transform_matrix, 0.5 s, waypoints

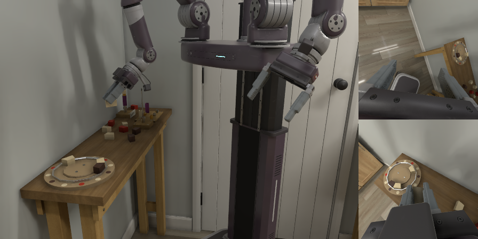R 441 -213 214, 74 -2 -67, -2 -100 0, 24. L 271 374 283, 55 -21 -81, 20 -91 37, 94. Base. Camera 845 807 463, -55 -78 -30, -81 58 -1
right matrix: 0.668 -0.024 0.744 0.441 -0.017 -1.000 -0.017 -0.213 0.744 -0.001 -0.668 0.214; gripper: 0.024
left matrix: 0.811 0.203 0.548 0.271 0.366 -0.908 -0.205 0.374 0.456 0.367 -0.811 0.283; gripper: 0.094
base: 0.000 0.000 0.000

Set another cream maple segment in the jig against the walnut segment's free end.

right matrix: 0.659 0.174 0.731 0.557 0.116 -0.985 0.129 -0.078 0.743 0.000 -0.670 0.198; gripper: 0.001
left matrix: 0.811 0.202 0.549 0.271 0.365 -0.908 -0.206 0.375 0.457 0.368 -0.810 0.283
